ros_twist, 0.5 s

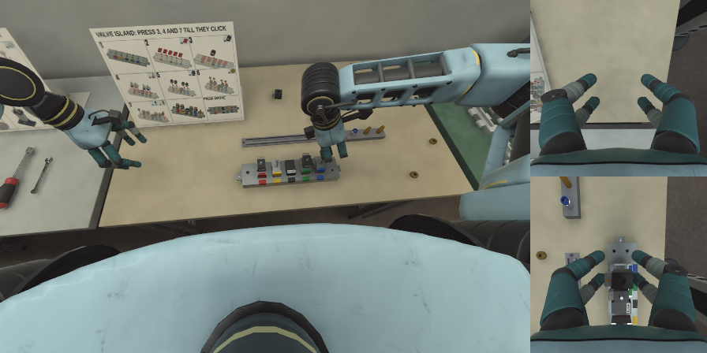R 367 -221 141, 0 -43 -90, -100 0 0, 35, tips 19 -26 131, 19 25 131, -19 26 131, -19 -27 131. L 388 322 165, 0 -22 -98, -100 2 0, 58, tips 19 37 131, 19 -37 131, -19 -36 131, -19 37 131. Base. Camera 112 -3 570, 39 -4 -92, -9 -100 0

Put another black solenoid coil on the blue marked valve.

right_twist: {linear: {x: 0.000, y: -0.001, z: -0.001}, angular: {x: 0.00, y: 0.00, z: 0.00}}
right_gripper: {position: 0.035}
right_thumb: {thumb_x: 0.000, thumb_y: 0.000, thumb_z: 0.000}
right_index: {index_x: 0.000, index_y: 0.000, index_z: 0.000}
right_middle: {middle_x: 0.000, middle_y: -0.003, middle_z: 0.000}
right_ring: {ring_x: 0.000, ring_y: 0.008, ring_z: -0.003}
left_twist: {linear: {x: 0.000, y: -0.002, z: 0.001}, angular: {x: 0.00, y: 0.00, z: 0.00}}
left_gripper: {position: 0.058}
left_thumb: {thumb_x: 0.000, thumb_y: 0.000, thumb_z: 0.000}
left_index: {index_x: 0.000, index_y: 0.000, index_z: 0.000}
left_middle: {middle_x: 0.000, middle_y: 0.000, middle_z: 0.000}
left_ring: {ring_x: 0.000, ring_y: 0.000, ring_z: 0.000}
cmd_vel: {linear: {x: 0.000, y: 0.000}, angular: {z: 0.000}}
